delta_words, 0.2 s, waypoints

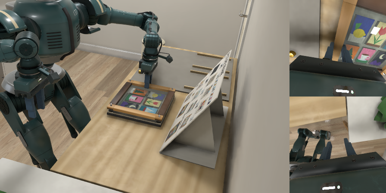R -292 529 787, 2 100 1, -25 2 -97, 40. L 61 660 1240, 0 100 0, -30 0 -96, 25. Base. Camera 1504, 4 51 86, 100 -7 0

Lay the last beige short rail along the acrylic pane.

R right 0 cw 1 L right 0 cw 1 close 24 B500500500
